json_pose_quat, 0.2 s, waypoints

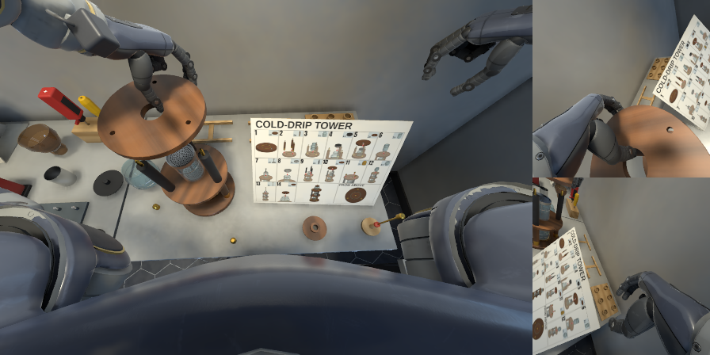R 401 -369 392, 4 4 -100, 77 64 6, 42, tips 15 18 125, 24 75 125, 6 75 125, -10 40 66, -22 39 59. L 403 159 386, 0 0 -100, -82 57 0, 67, tips 16 -7 125, 24 -89 125, 6 -89 125, -10 -42 56, -22 -41 51. Base. Head -3 66. Camera 92 -4 657, 41 -2 -91, -5 -100 0
{"right": {"position": [0.401, -0.369, 0.392], "rotation": [0.011, 0.426, 0.904, 0.025], "gripper": 0.042, "thumb": [0.015, 0.018, 0.125], "index": [0.024, 0.075, 0.125], "middle": [0.006, 0.075, 0.125], "ring": [-0.010, 0.040, 0.066], "little": [-0.022, 0.039, 0.059]}, "left": {"position": [0.403, 0.159, 0.386], "rotation": [0.002, -0.461, 0.887, 0.000], "gripper": 0.067, "thumb": [0.016, -0.007, 0.125], "index": [0.024, -0.089, 0.125], "middle": [0.006, -0.089, 0.125], "ring": [-0.010, -0.042, 0.056], "little": [-0.022, -0.041, 0.051]}, "base": [0.000, 0.000, 0.000], "head": [-0.051, 1.150]}

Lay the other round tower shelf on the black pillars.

{"right": {"ring": [-0.010, 0.040, 0.065], "little": [-0.021, 0.039, 0.059]}, "left": {"position": [0.392, 0.161, 0.357], "rotation": [-0.002, -0.473, 0.881, 0.002], "gripper": 0.052, "thumb": [0.020, -0.059, 0.109], "index": [0.022, -0.058, 0.121], "middle": [0.006, -0.062, 0.119], "little": [-0.021, -0.041, 0.052]}}
